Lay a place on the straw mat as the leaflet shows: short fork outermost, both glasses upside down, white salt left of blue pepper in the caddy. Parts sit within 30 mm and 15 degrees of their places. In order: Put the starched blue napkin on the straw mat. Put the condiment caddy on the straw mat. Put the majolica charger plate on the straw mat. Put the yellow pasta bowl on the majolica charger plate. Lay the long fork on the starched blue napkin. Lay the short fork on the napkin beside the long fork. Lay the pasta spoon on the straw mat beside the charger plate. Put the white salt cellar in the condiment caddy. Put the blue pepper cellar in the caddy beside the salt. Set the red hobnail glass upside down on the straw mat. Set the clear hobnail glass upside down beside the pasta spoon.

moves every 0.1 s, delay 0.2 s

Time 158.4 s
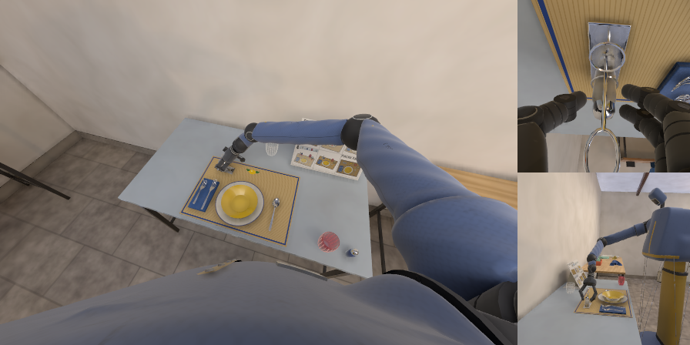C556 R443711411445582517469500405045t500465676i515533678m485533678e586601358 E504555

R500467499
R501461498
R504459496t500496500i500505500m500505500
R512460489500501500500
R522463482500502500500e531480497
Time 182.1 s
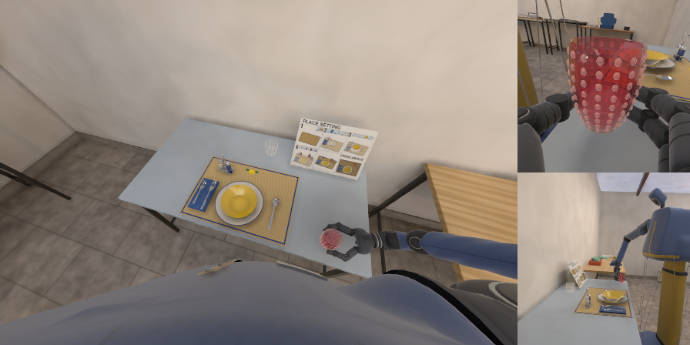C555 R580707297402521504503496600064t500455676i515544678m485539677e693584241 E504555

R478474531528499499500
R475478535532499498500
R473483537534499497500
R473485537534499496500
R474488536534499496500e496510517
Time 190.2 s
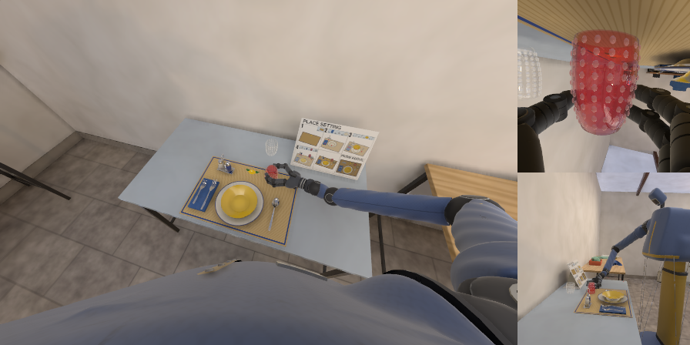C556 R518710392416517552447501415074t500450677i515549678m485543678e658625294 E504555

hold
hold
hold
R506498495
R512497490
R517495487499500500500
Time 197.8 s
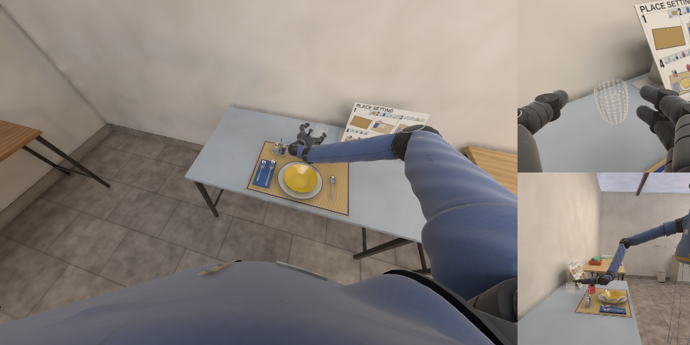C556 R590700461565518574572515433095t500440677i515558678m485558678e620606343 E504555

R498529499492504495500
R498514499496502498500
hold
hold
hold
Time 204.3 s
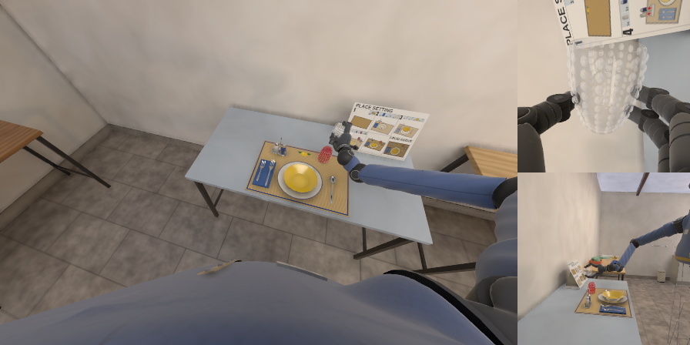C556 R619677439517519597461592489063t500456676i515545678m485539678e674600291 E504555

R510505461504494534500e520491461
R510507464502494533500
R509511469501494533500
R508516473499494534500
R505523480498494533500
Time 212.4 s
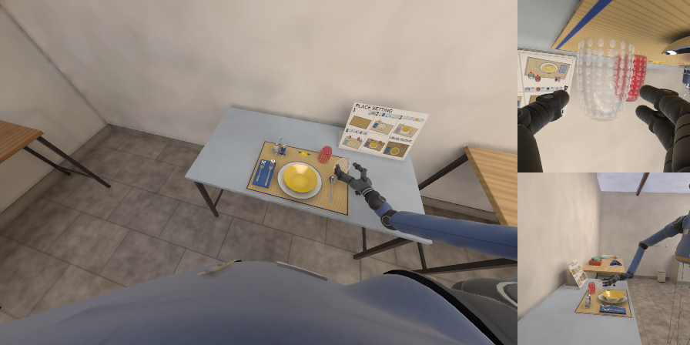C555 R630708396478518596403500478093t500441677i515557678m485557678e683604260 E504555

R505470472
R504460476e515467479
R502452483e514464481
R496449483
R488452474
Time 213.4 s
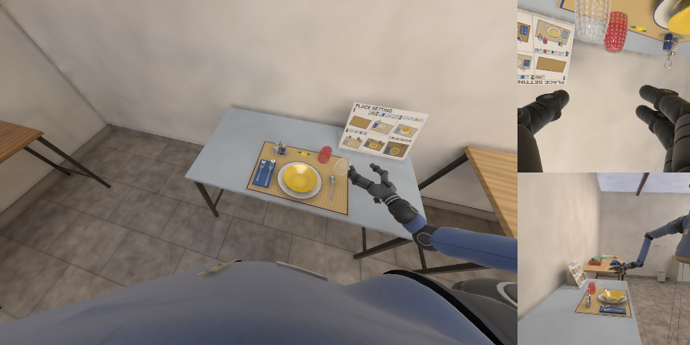C555 R624673367478519596402500478094t500441677i515557678m485557678e695575237 E504555

hold
R498499498
hold
hold
hold
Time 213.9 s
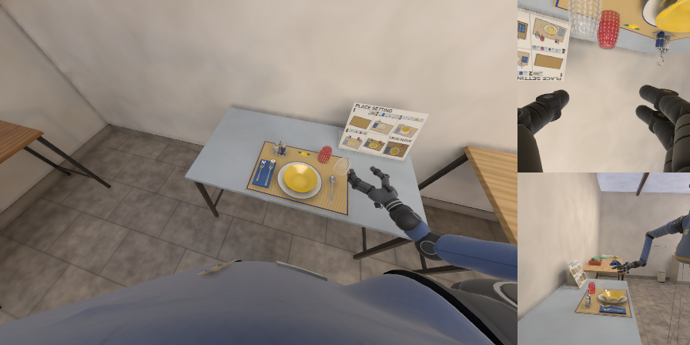C555 R623672365478518596403500477094t500441677i515557678m485557678e695574235 E504555

hold
hold
hold
hold
hold
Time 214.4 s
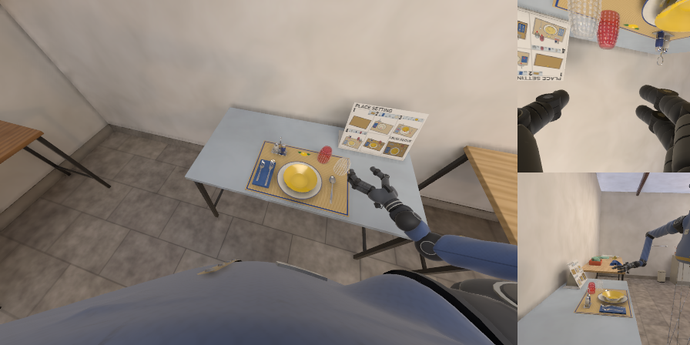C555 R623672365478518596403500477094t500441677i515557678m485557678e695574235 E504555

hold
hold
hold
hold
hold
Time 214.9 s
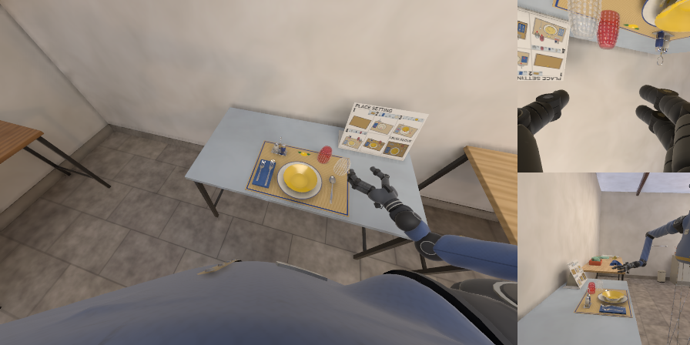C555 R623672365478518596403500477094t500441677i515557678m485557678e695574235 E504555

done
